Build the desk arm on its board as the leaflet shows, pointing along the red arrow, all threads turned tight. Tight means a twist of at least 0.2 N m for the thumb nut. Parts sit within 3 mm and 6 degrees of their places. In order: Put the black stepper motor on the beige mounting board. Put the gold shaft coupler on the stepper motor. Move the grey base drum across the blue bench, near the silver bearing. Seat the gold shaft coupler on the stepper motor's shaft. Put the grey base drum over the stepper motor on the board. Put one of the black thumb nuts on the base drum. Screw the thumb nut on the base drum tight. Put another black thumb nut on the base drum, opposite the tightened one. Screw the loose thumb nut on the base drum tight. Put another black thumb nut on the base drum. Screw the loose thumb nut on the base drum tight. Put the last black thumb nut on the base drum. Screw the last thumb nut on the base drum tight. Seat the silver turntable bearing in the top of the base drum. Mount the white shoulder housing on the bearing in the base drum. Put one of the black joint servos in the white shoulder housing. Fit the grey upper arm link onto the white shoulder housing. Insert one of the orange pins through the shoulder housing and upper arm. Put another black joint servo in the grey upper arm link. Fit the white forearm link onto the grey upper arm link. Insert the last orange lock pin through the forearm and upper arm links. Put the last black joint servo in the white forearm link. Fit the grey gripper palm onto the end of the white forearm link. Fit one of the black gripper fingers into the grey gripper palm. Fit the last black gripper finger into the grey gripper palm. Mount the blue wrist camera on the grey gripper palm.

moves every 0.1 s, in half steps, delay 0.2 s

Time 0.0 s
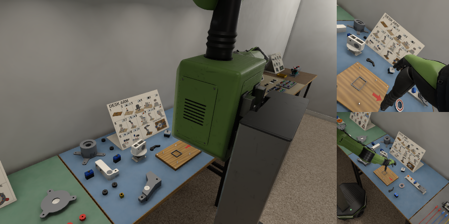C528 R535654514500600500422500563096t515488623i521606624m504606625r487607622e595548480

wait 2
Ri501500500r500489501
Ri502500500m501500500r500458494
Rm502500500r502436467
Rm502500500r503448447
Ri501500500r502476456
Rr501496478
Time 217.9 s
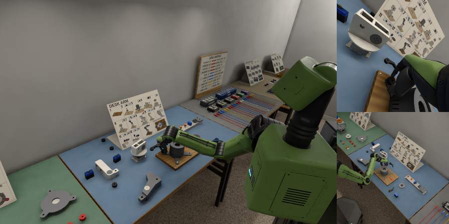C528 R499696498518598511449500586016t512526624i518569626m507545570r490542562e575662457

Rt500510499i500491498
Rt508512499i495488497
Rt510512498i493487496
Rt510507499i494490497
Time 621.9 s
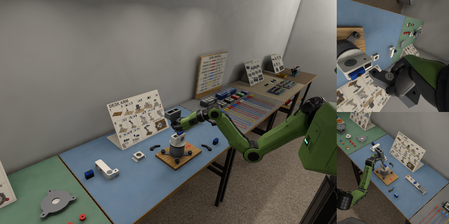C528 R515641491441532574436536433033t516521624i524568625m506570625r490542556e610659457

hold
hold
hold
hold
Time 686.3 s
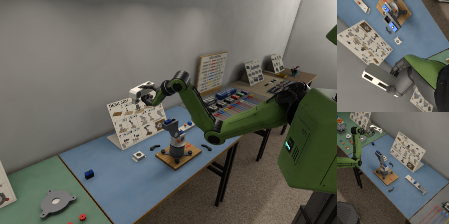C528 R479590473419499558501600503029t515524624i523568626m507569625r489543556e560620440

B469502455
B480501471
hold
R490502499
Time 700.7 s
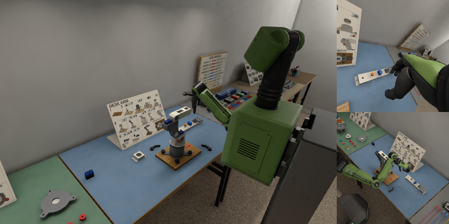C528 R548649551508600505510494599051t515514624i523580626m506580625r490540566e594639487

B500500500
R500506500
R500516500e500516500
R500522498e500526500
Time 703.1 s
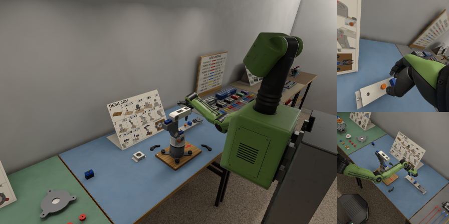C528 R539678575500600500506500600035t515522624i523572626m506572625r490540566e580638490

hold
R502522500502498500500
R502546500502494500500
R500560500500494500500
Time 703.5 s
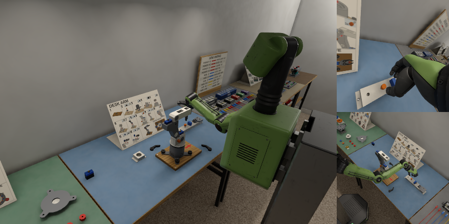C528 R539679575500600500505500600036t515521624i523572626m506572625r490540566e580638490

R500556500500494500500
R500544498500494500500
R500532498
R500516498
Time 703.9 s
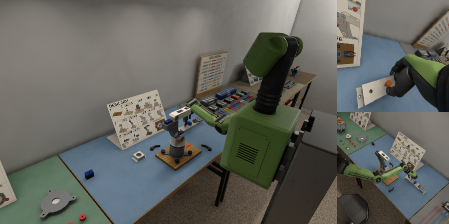C528 R539690575500600500501500600036t515521624i523572626m506572625r490540566e580639489

hold
R498500500
hold
hold
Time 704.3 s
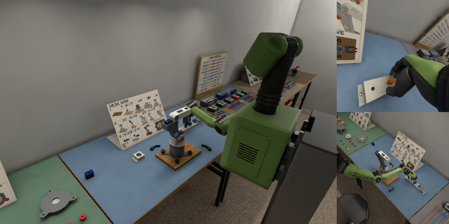C528 R539693575500600500500500600036t515521624i523572626m506572625r490540566e580640488

R500500500
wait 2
Rt500505500i500494500m500496500
hold
Rt500505500i500494500m500495500
Rt500504500i500494500m500495500
Rt500504500i500494500
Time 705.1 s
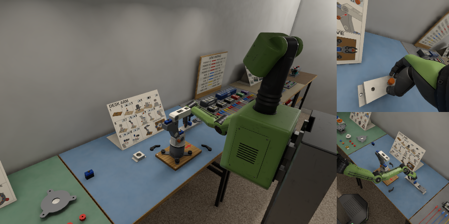C528 R539693575500600500500500600029t515524624i523568626m506569625r490540566e580640488

Rt500504500i500494499m500495500
Rt500504500i500494499m500495500
Rt500504500i500494500m500495500
Rt500504500m500495500
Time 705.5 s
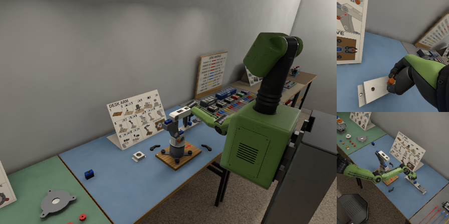C528 R539693575500600500500500600018t515529624i523561626m506564625r490540566e580640488

Rt500499500i500501500m500495500
Rm500495500
Rt501506498i499495498m500499499
Rt501514496i499492498m500498498r500500498
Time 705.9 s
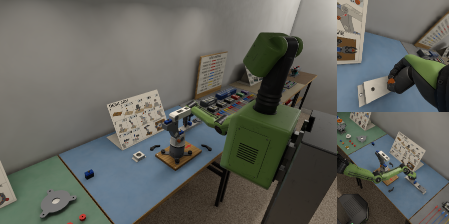C528 R539693575500600500500500600013t515530625i524558626m506559626r490540566e580640488

Rr500500497
Rt501513497m500496498
Ri498493498m499494498r500500497
Rt502512497i498492498r500500497
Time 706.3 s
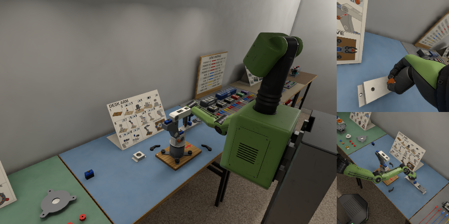C528 R539693575500600500500500600011t515532624i524557625m506558625r490540565e580640488

Rt502513496i498492497m499494497
Rr500500497
R500494500t502514496
R500482498i499492497r500501497
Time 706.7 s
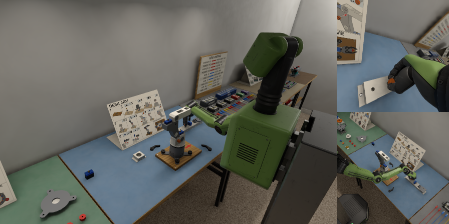C528 R539693575500600500500500600010t514532624i524556626m506558625r490540561e580640488

R500472500500502500500
R500470500500504500500t503515495i498491497r500501498
R500468500500504500500r500501499
R500466500m500494498r500501499
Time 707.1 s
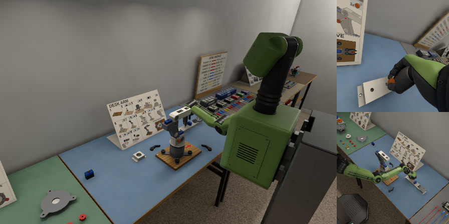C528 R539690575500600500501500600009t514532624i525556626m506558625r490541558e580640488

R500472500500502500500i498490496r500501499
R500484500500502500500
Rt503515495i497489496m500494497r500501499
Rt503516495m500494497
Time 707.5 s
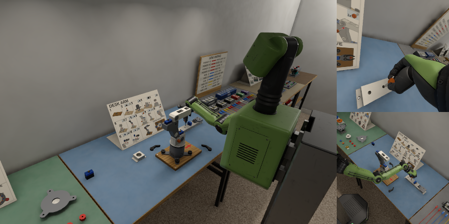C528 R539684575500600501503499600009t515533624i524557626m506558625r490542556e581639489

hold
B496500501
B484500505
B467500509
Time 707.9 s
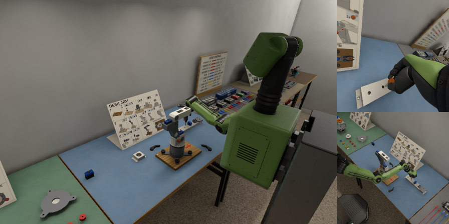C528 R539683575500600500503500600009t515533624i524557626m506557625r490543555e581639489

B454500511
B450500511
B455500512
B468500509
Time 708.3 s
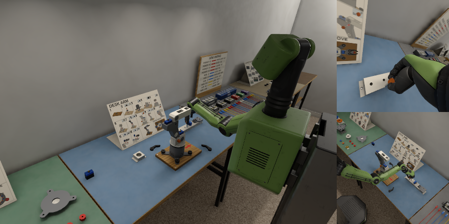C528 R541684569500600500501500600009t515533624i524557626m506557625r490543555e587639482

B485500505
hold
hold
hold
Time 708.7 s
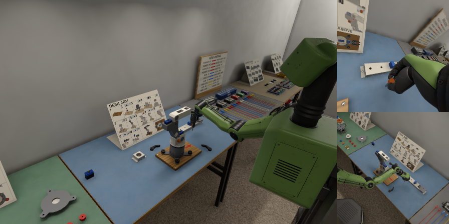C528 R550683557500600501499499600009t515533624i524557626m506557625r490543555e595639474

Ri498488495
hold
hold
hold
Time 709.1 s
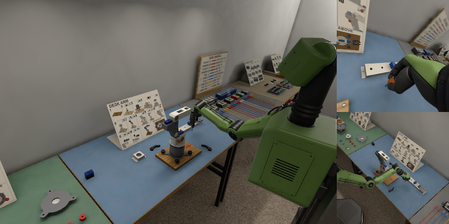C528 R549684558500600500498500600009t515533624i524557626m506557625r490543555e595639474

R501498480518486501500
R505492456534472504500
R505486426540462509500
R496476408537458511500
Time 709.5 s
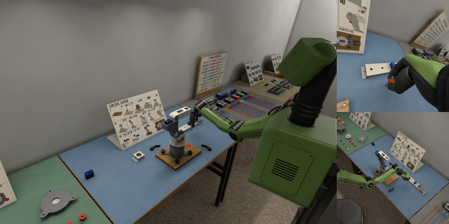C528 R549683557500600504495496600009t514533624i524556625m506557625r490543555e598641473

R491474393533456510500
R488470387527456510500
R490468385523458510500
R492466383520460507500
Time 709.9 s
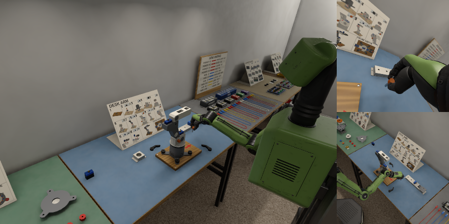C528 R549679541489595529469469590009t514533624i524556625m506557625r490543555e621653461

R494466383518460507500
R496464385516460505500
R500462388516460503500
R500460388518458503500
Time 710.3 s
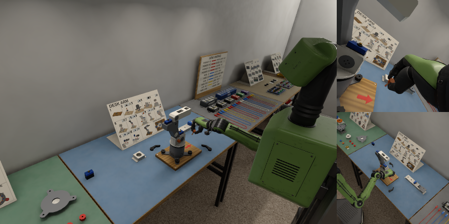C528 R547671519474589538448454572009t514533624i524556625m506557625r490543555e639653453

R496460387524452504500
R487460393528448508500
R471464402533450518500t504517495i497488495
R458466417536456531500
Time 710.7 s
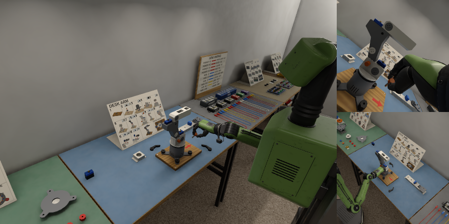C528 R545662497461583541431445547009t514533624i524556625m506557625r490543555e652649450

R450466436537470543500
R451466457537484551500
R454466469536496555500
R462464475536508555500e419558394
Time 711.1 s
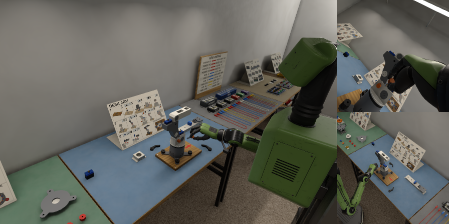C528 R538655481439566543432428514009t514533624i525555625m506557625r490543555e654654438

R469464478534518554500
R475464480533524550500
R474476494524520536500
R473482508515514521500
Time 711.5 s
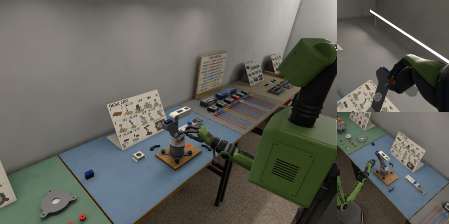C528 R528645475421520558468406489009t514533624i525555625m506557625r490543555e638666416

R481492513t505517495i496487495m500495498
hold
hold
hold
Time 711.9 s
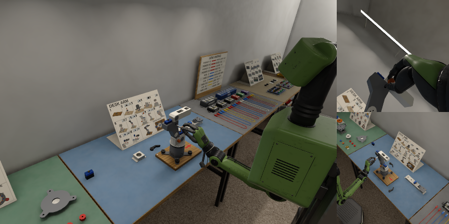C528 R523641475427499568483403480009t515533624i525556625m506557625r490543555e624669409

hold
hold
hold
hold
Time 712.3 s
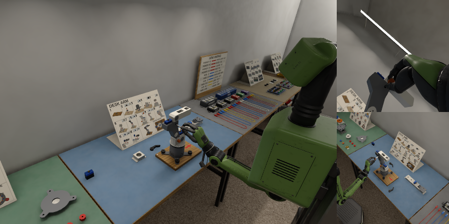C528 R523641475427499568483403480009t515532625i524556626m506557625r490543555e624669410

hold
R500498502504500500500
hold
R500500504504502500500
hold
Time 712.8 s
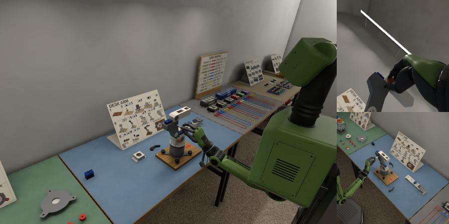C528 R523641475427499568483403480009t515532625i524556626m506557625r490543555e625669410

R498500504
R496498504e498500506
R494498504500500500500
R494502506t503517494m500496498
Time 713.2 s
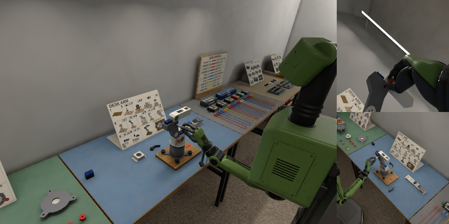C528 R523641476427498568483404478009t515532625i524556626m506557625r490543555e624668411

R496496506
R496500506
R496500504
R496500506
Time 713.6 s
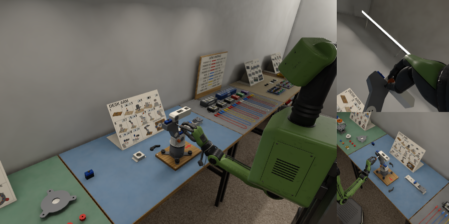C528 R522640477427498568483404478009t515532624i524556626m506557625r490543555e623669412

R493502508
R491500507
R491500507
R491500507
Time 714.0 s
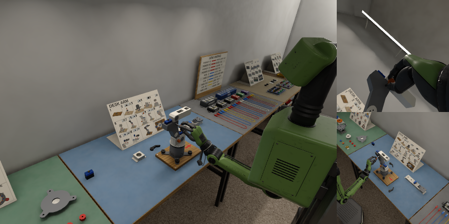C528 R521641478427498568482404478009t515532624i524556626m506558625r490543555e622669413

R491500509
R491500509
R491500509
R493498508
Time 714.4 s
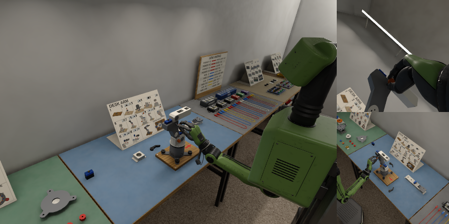C528 R519641480427498568483404478009t515533624i524556626m506558625r490543555e620670414

R493498508
R491500507
R491500509
R491500507
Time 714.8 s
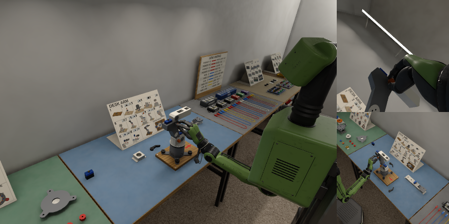C528 R518640482427498568483404478009t515533624i524556626m506558625r490543555e619670416

R496500506
hold
hold
hold
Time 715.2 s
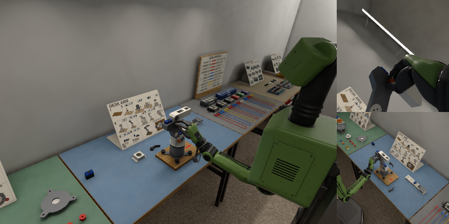C528 R516641483427498568483404478009t515533624i524556626m506558625r490543555e617670417

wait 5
Rt502508498i499493498m500498500
Rt500499500i500499500m500499500
Rt500498500i500501500m500501500
Rt500497500i499503500m500503500
Rt500497500i500504500m500504500
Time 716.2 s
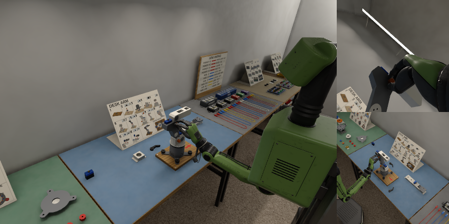C528 R516641483427498568483404478011t515532624i524557626m506558625r490543555e617670418

Rt500493500i501512500m500509500r500499503
Rt500492500i500511499m500509500r500499505
Rt501494500r500499505
Rt501498500r500499505
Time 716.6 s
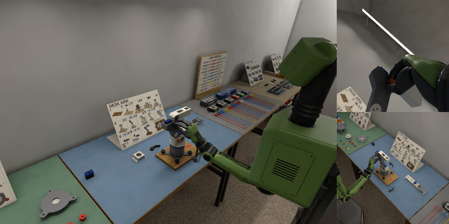C528 R516641483427498568483404478020t514528624i524562626m506563625r490543556e617670418

Rr500499505
R504500494r500499505
R513502487i500499500r500499503
R521502479t500501500
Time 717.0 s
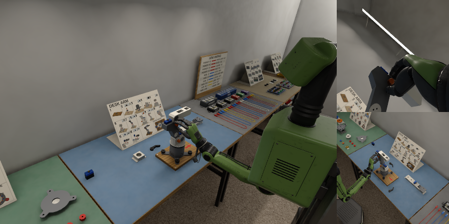C528 R516641483427498568482404478032t515522624i524570625m506569625r490541563e617670418

R524500478t500502500
R528500474500500500500
R536500470502498498500
R542500467504496498500
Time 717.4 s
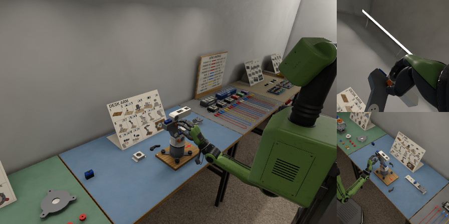C528 R519641481427498568482404478031t515523624i524569625m506569625r490540566e621670414

R544500467506496498500
R534500474504498498500
hold
hold
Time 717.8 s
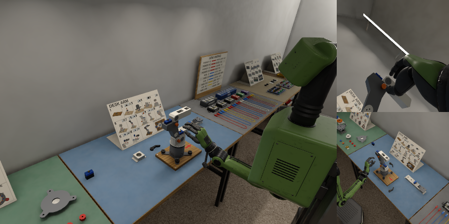C528 R528641473426497567482405475030t515524624i524569625m506569625r490540566e630668410

R498500502
hold
B501500502
B503500510
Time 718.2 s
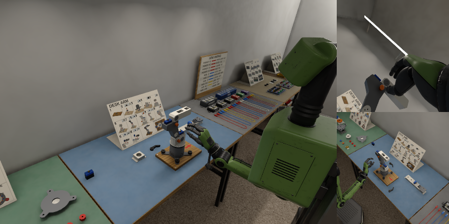C528 R529641472425497567481405475030t515524624i524569625m506569625r490540566e632668409

B506500523
B510500536
B513501547
B516501557
